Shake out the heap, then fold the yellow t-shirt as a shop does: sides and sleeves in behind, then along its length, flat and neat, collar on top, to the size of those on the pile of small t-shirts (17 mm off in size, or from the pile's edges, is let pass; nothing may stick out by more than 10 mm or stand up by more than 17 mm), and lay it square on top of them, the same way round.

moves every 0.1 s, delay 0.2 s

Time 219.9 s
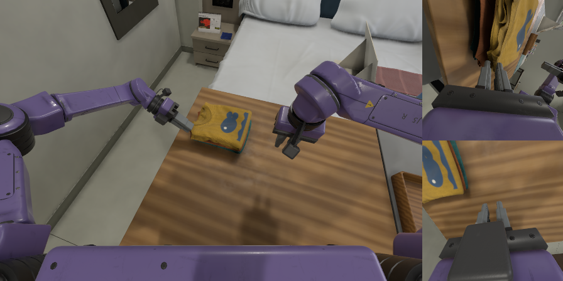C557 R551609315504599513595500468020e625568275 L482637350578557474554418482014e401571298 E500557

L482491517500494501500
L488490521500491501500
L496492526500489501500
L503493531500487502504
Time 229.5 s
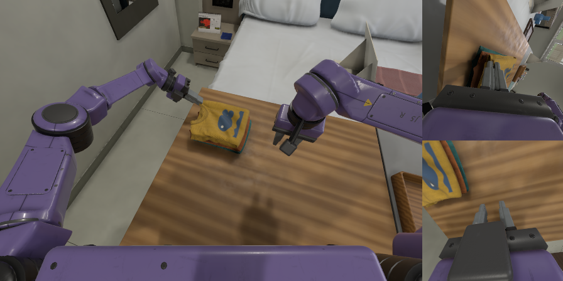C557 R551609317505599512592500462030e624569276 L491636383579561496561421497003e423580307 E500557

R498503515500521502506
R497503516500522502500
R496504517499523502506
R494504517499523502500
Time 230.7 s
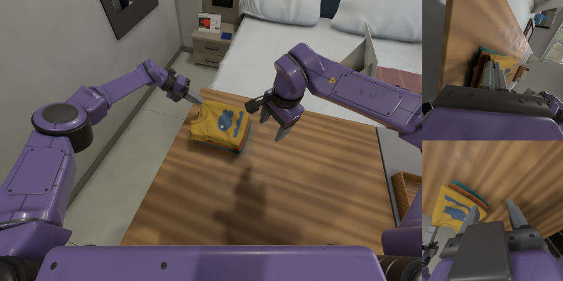C557 R547614332505600505545502411064e616571287 L491636383579562496561421497003e423580307 E500557

R484511519499523502506 L499500500
R483512519499523502500
R483513519500523502506 L498500500
R482514519500523502500 L498500500
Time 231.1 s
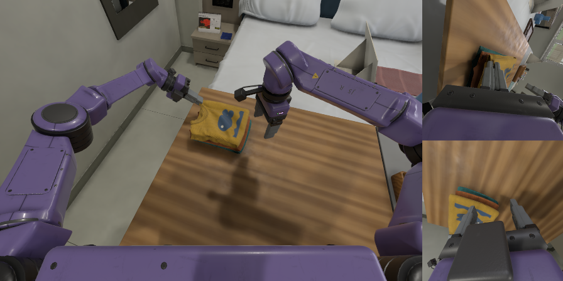C557 R542617338504600503520502402076e610575293 L491636383579562496561421497003e423580307 E500557

R482514519500523502506 L497500500
R481515519499523502500 L497501501
R481516518499523502500
R481516517500519502500 L498501501
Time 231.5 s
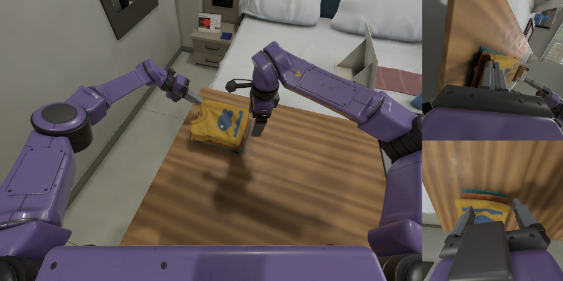C557 R536621344503600501495501400088e604578297 L491636383579562496561421497003e423580307 E500557

R483517516500515502500 L498500500
R484518514500510501500 L498500500
R485520513500505501503e482515507 L498500500
R486520510
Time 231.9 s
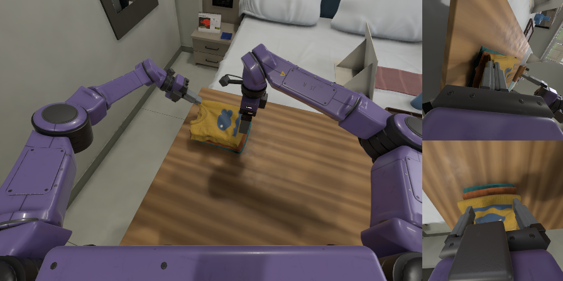C557 R530626349501600500472500404088e598582301 L490636383579561496561421497003e423580307 E500557

R489518508
R493517505
R497516503
R499516500
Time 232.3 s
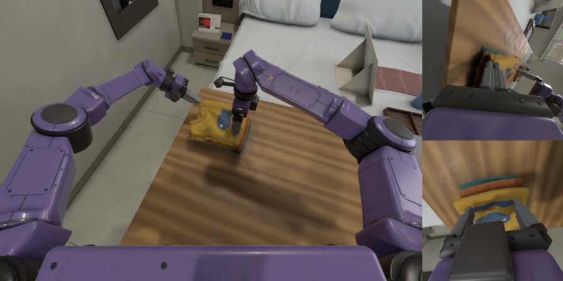C557 R526632353500600499468499405091e592586303 L490636383579561496561421497003e423580307 E500557

R501516499500500500497
R502514499500500500509
R502513499
hold
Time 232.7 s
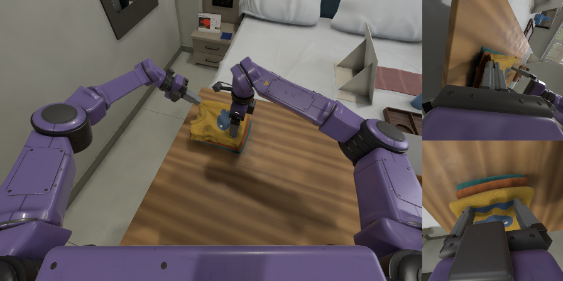C557 R525637354500600500468500405088e591588303 L490636383579561496561421497003e423580307 E500557

hold
R501502500
hold
hold
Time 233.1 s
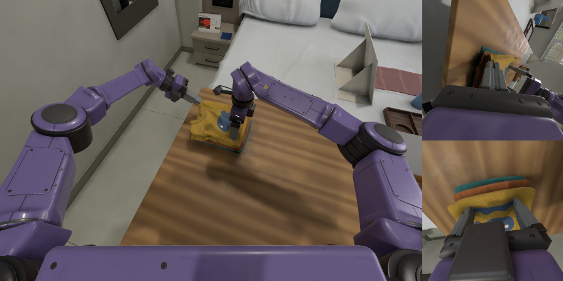C557 R526640354500600500468500405090e592590302 L490636383579561496561421497003e423580307 E500557

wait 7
R502501499 L501500500
R503502499
R504502499 L502501499
R505502499 L502501499
R505502498 L502501499
R505502498 L502500500
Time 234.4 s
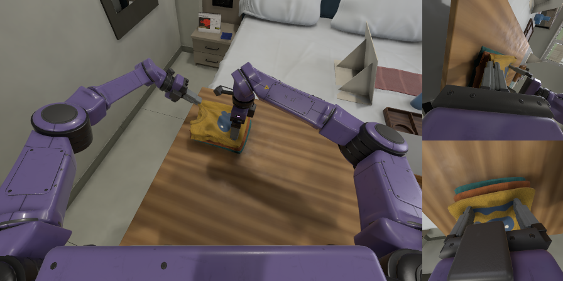C557 R526641353500600500468500405090e592590302 L490636383579561496561421497003e423580307 E500557

R504502498 L502500500
hold
hold
hold
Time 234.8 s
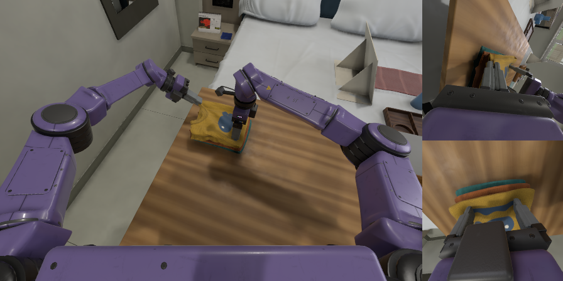C557 R528641353500600500468500405090e594590301 L491636383579561496561421497003e423580307 E500557

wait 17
R502502499 L501500500
R504502499 L501501499
R505502499 L502501499
R505502498
R505502498 L502501500
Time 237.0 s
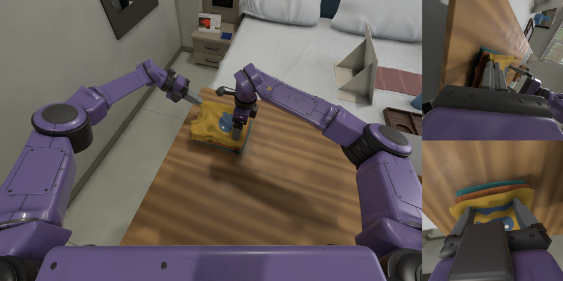C557 R528641353500600500468500405090e594590301 L491636382579561496561421497003e423580307 E500557

hold
R504502499 L501501500
hold
hold
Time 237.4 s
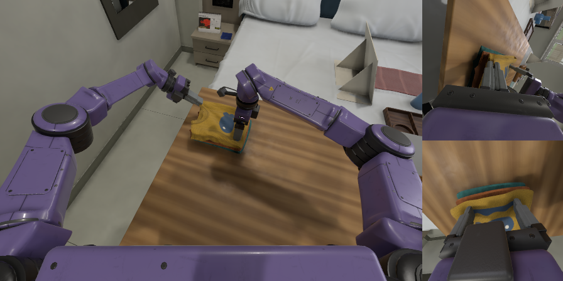C557 R529641353500600500468500405090e595590301 L491637382579561496561421497003e423581307 E500557

hold
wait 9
L500499500500500500511
L499499500
L497499501
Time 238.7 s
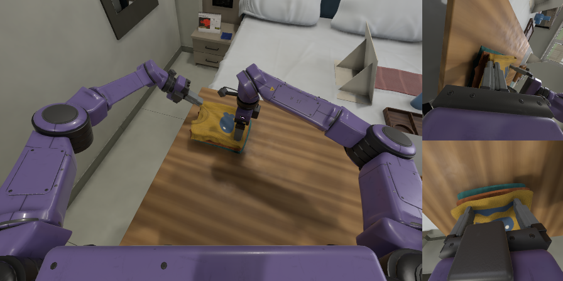C557 R530641353500600500468500405090e596590300 L491637382579561496561421497003e423581307 E500557

L496498501
L493498501
L490497501
R501497499 L488496500500500501500
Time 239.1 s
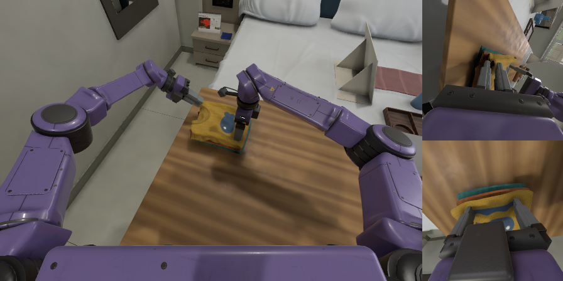C557 R530641352500600500468500405090e596590300 L491637382579561496561421497014e423581307 E500557

R501492499 L487495500500500502500
R500487500 L488495499500500503500
R500482500 L487494499500500504500
R498479501 L487493498500500504500
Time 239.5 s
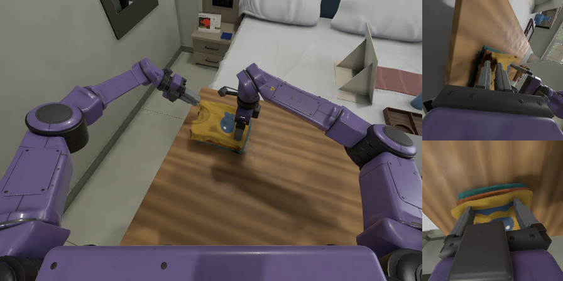C557 R530640352500600500468500405090e596590300 L487635382578562496562422497014e421579307 E500557

R497478500 L488493497500500504500e492488499
R495481501 L490494497500500503500e492488497
R493484502 L492495497500500503500
hold
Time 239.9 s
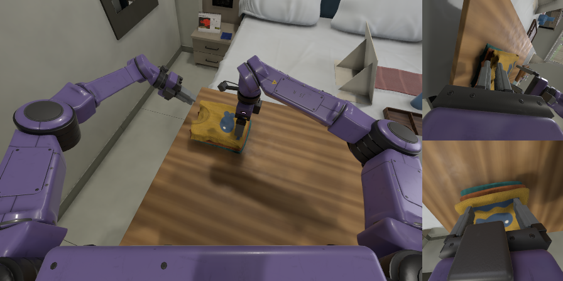C557 R529634352500600500468500405090e595586301 L483633382576565497565424497014e418577306 E500557

hold
hold
hold
R498504507 L496497497500500501503
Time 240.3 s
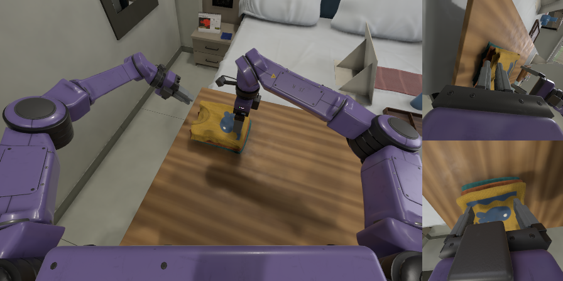C557 R528630353500600499468499405090e594584302 L481633381574567497567426497014e416574306 E500557

R496509513e489507504 L491493494500501502504
R495511517 L483488489500501503500
R495511516 L477483485500501505500
R496512511 L471480482500502506500
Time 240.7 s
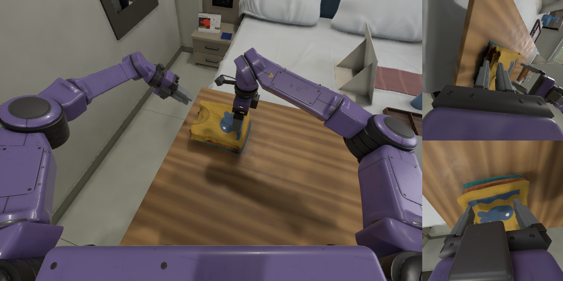C557 R527632355500600499468499405090e592585303 L479631380573568496568427497018e414573305 E500557

R498515505 L469477479501502507505
R499516501 L467477478501502507500
R500516500 L467477478500502508500
R500512500 L467477479500502508500
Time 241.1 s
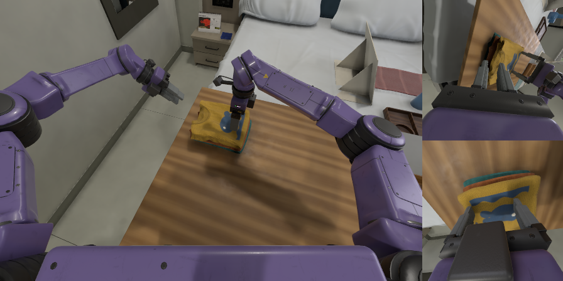C557 R526636359500600499468499405090e589587304 L471625375569573496573431495023e406566301 E500557

R500508500 L467476479500503508504
L467476478500503508500
L466476478500502508500
R500501500 L467477479500502508500
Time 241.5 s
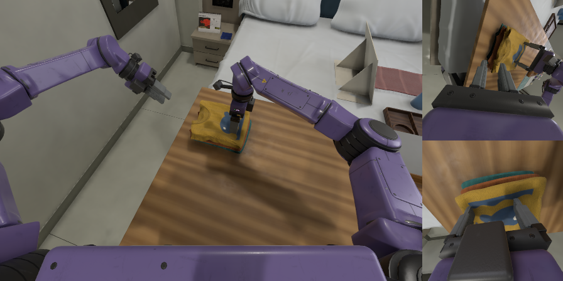C557 R526640359500600499468499405090e589589304 L460617368562578495578438493027e398559294 E500557

L469479481500502507503
L475482484500502506500
L481487488
L488492492500501503500
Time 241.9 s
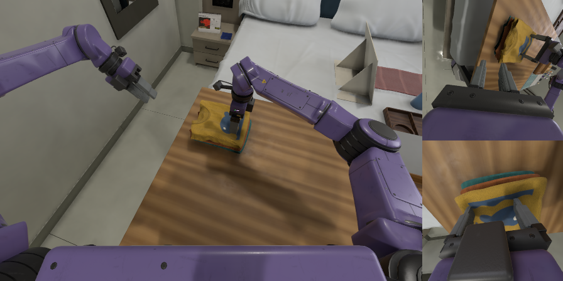C557 R526640359500600500468500405090e589589304 L450610362555583495583444491030e391553287 E500557

L494496496
hold
hold
hold
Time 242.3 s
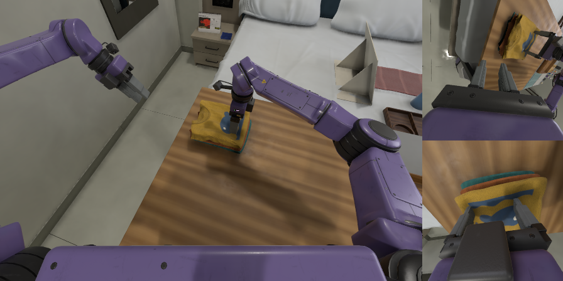C557 R526640359500600500468500405090e589589304 L446608359553585494584447490030e389551284 E500557

R500495500
R500489500
R498483498
R495481496
R489483491
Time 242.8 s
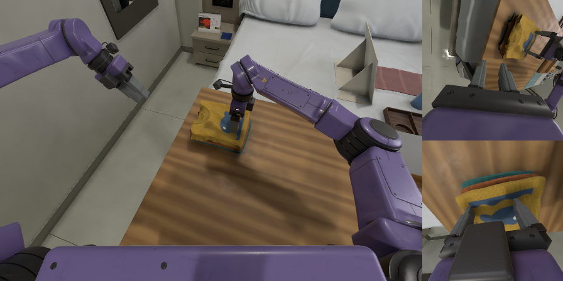C557 R526638359500600499468499405090e589588304 L446608359553585494584447490030e389551284 E500557

R484488487
R481495485
R481502486
R486509489
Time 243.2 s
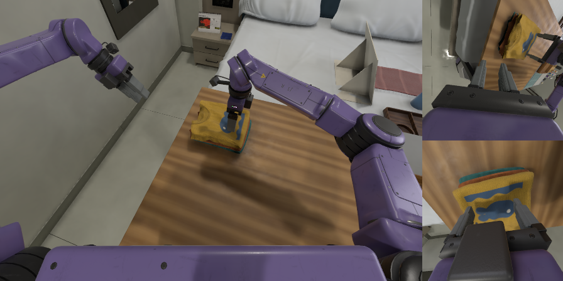C557 R522633356500600500468500405090e588586304 L446608359553585494584447490030e389551284 E500557

R492515494
R497516497
R500516499
R500512500
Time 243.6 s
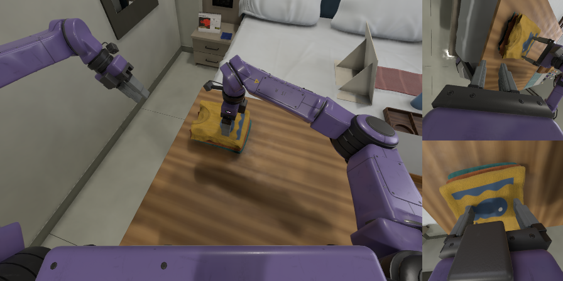C557 R518636353500600499468500405090e587587305 L446608359553585494584447490030e389551284 E500557

R501508500
R500505500
hold
hold
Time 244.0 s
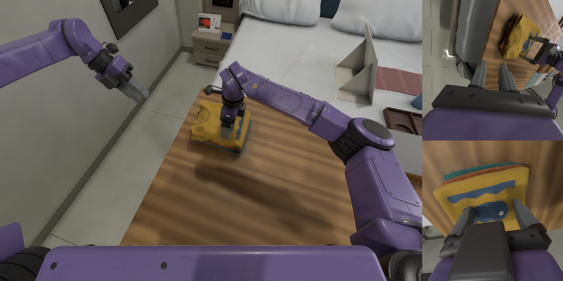C557 R518639353500600499468499405090e586589305 L446608359553585494584447490030e389551284 E500557

hold
R500495500
R500489501e500498500
R499483503
R498480507
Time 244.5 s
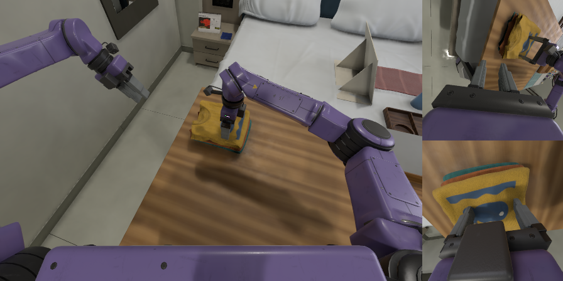C557 R518640353500600499468499405090e586589305 L446608359553585494584447490030e389551284 E500557

R495483514
R492488520
R490496524
R490502524
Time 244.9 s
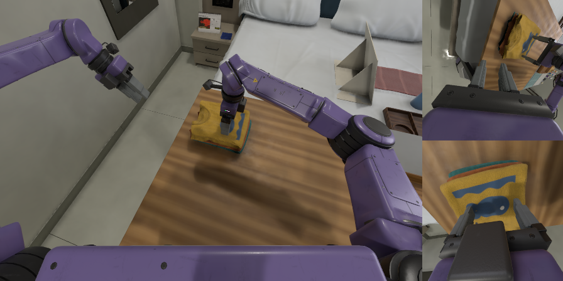C557 R517634355500600500468500405090e585587305 L446608359552585494584447490030e389551284 E500557

R493510518
R496516510
R499518504
R500516501
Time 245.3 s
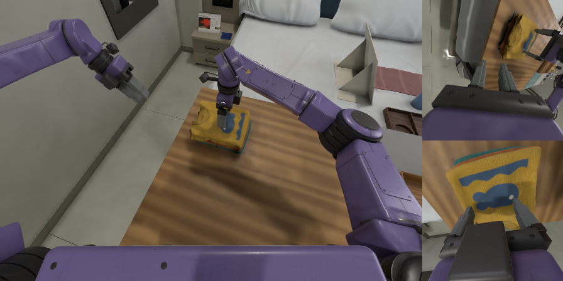C557 R514634362500600499468499405090e578585308 L446608359552585494584447490030e389551284 E500557

R500512500
R500509500
hold
hold
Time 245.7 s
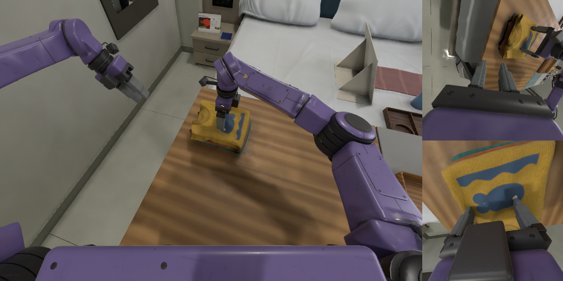C557 R514639363500600499468499405090e576588307 L446608359552585494584447490030e389551284 E500557

hold
hold
R500495500
R500489499
R498482498
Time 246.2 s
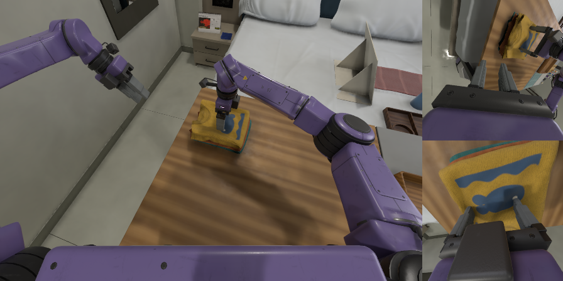C557 R514640363500600500468500405090e577588307 L446608359553585494584447490030e389551284 E500557

R495479495
R490481491
R485487487
R482495485
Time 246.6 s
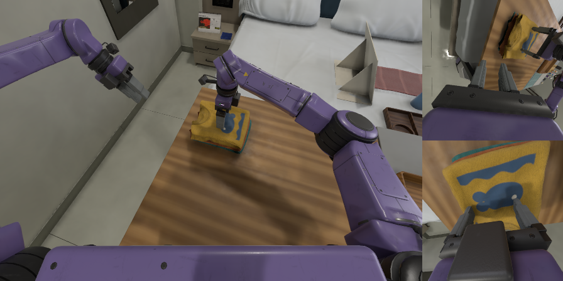C557 R513636362500600499468499405090e577586308 L446608359553585494584447490030e389551284 E500557

R482502485
R487510489
R493516494e497513498
R498518497
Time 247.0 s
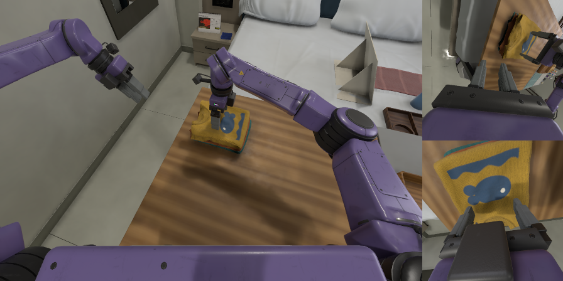C557 R508633358500600500468500405090e575585308 L446608359553585494584447490030e389551284 E500557

R499517499
R500513500
R500509500
hold
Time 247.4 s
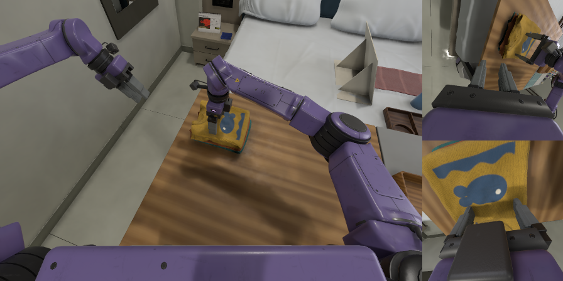C557 R507638357500600499468499405090e574588308 L446608359553585494584447490030e389551284 E500557

hold
hold
hold
R500496500
R500489500
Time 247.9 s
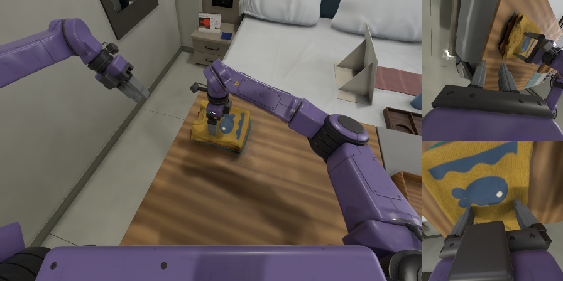C557 R507640357500600499468499405090e574590308 L446608359553585494584447490030e389551284 E500557

R499482503
R498479506
R494482513
R491487519
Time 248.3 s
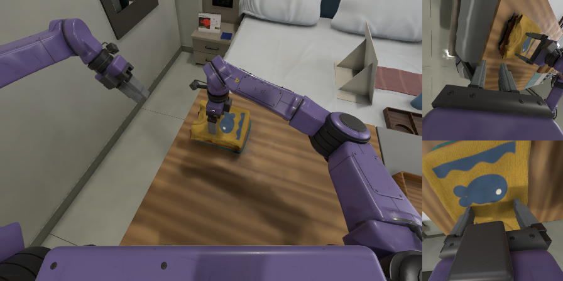C557 R506637357500600500468500405090e574588308 L446608359553585494584447490030e389551284 E500557

R490495523
R490502523
R493510517
R496516509
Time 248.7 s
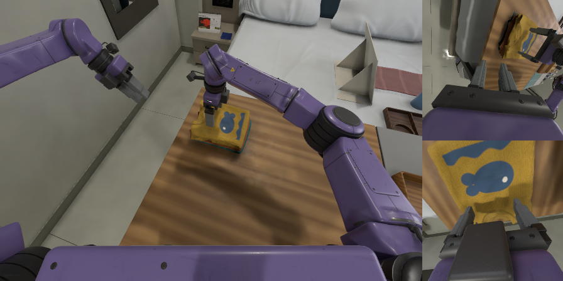C557 R504633363500600499468499405090e569584309 L446608359552585494584447490030e389551284 E500557

R499518504
R500517501
R500512500
R500509500
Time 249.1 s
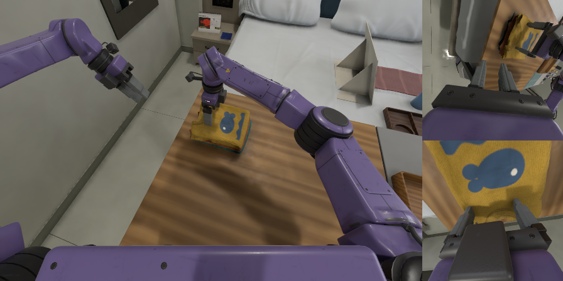C557 R502638366500600499468499405090e564585309 L446608359552585494584447490030e389551284 E500557

hold
hold
hold
hold
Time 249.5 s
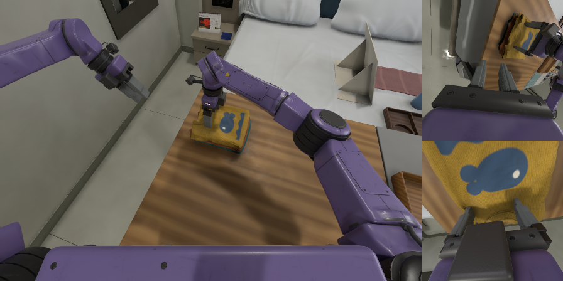C557 R502640366500600500468500405090e564587309 L446608359553585494584447490030e389551284 E500557

R500495500
R500489500
R498482498
R496479495
R491481490
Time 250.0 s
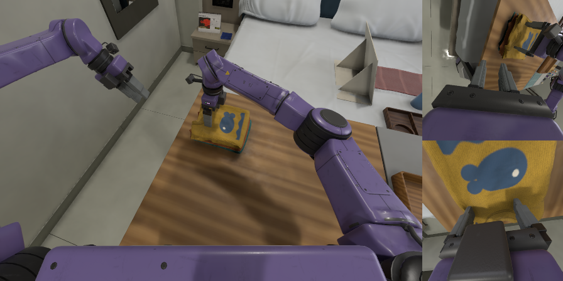C557 R502638366500600500468500405090e564586309 L446608359553585494584447490030e389551284 E500557

R487487486
R484495483
R484502484e496506499
R489510488e497511498
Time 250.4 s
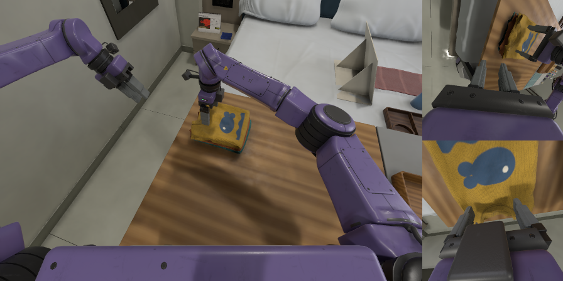C557 R500633363500600500468500405090e564583309 L446608359553585494584447490030e389551284 E500557

R494517493
R498518497
R499517499
R500512500
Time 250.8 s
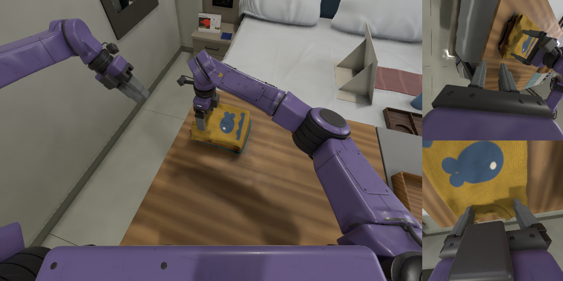C557 R496636360500600500468500405090e563586309 L446608359553585494584447490030e389551284 E500557

R500508500
R500505500
hold
hold
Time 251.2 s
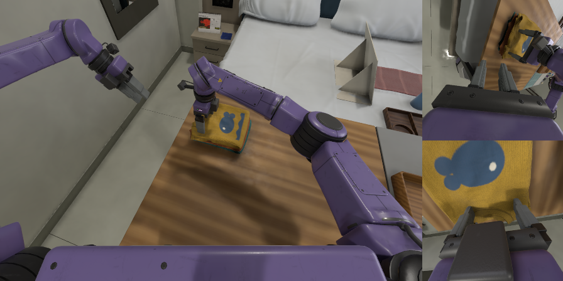C557 R496640360500600500468500405090e563588309 L446608359553585494584447490030e389551284 E500557

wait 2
R500495500
R500488500
R499482502
R496479505
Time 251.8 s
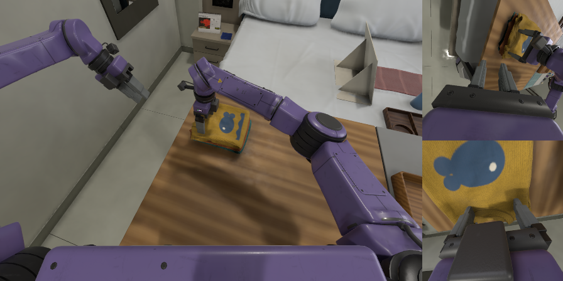C557 R496640360500600499468499405090e562589309 L446608359553585494584447490030e389551284 E500557

R492481512
R489487518
R487495521
R487502521
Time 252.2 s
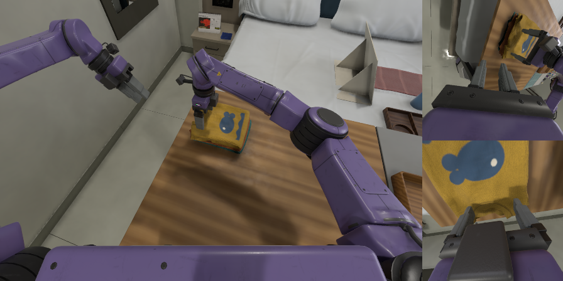C557 R495635361500600500468499405090e561585309 L446608359552585494584447490030e389551284 E500557

R490510515
R495516509
R498518503
R500517501
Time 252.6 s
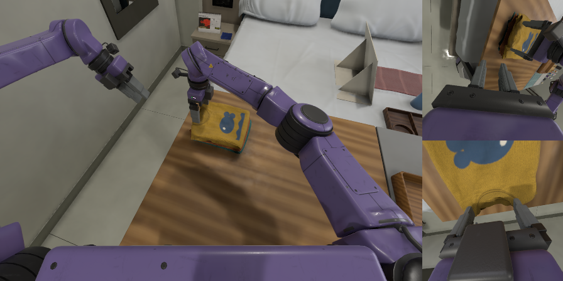C557 R491634367500600499468499405090e550582308 L446608359553585494584447490030e389551284 E500557

R500513500
R500509500
R499505500
R498503501
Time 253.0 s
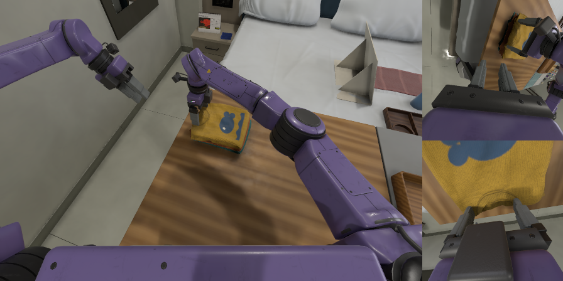C557 R490640368500600499468499405090e548584308 L446608359552585494584447490030e389551284 E500557

hold
hold
R499501500
hold
